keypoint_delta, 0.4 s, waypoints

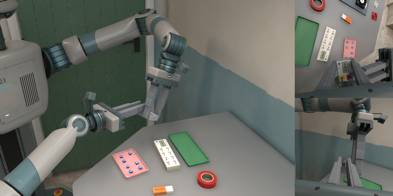R -33 459 855, 74 8 66, 67 0 -74, 16. L 8 485 834, -31 91 -29, -68 -42 -60, 44. Camera 1492, -1 45 89, 100 1 0

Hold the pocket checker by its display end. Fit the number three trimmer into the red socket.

R476490477499499499499499499 L496510505518522533517500513
